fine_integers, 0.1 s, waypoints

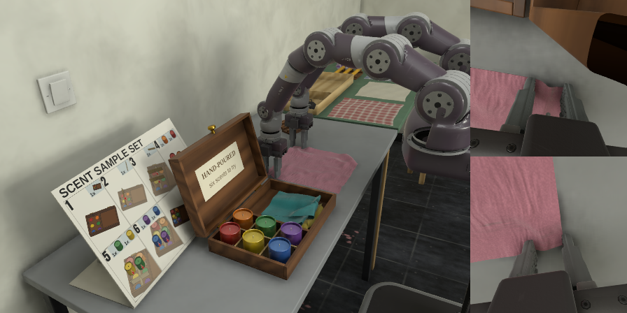R 544 -141 13, 0 2 -100, 100 0 0, 34. L 538 101 14, 0 1 -100, 100 0 0, 34. Base. Camera 21 1119 650, 49 -75 -45, -85 -52 -6
54358,-14079,1322,-22108,-22115,-192,3377,53830,10125,1372,-22153,-22204,-78,3414,0,0,0

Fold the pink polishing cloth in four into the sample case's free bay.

54547,-14070,1703,-22130,-22154,-253,3382,54043,10183,1848,-22201,-22218,-69,3414,78,-1,1
